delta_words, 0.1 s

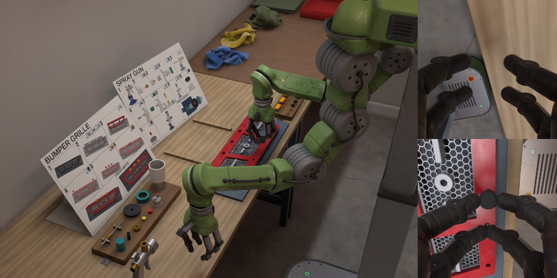R 185 1100 1550, 0 100 1, 91 0 -42, 13, tips 18 -13 146, 18 16 146, -18 5 146, -18 -7 146. L -24 1092 1002, 0 100 0, -76 0 65, 29, tips 18 23 146, 18 -23 146, -18 -23 146, -18 23 146. Base. Camera 1209, 0 58 81, 100 0 0

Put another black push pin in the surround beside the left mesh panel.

R left 24 down 1 near 48 tipnear 1 close 13t500504499i500493497m500493497r500507497 L right 0 open 1t500500500i500499500m500499500r500501500 B500500500
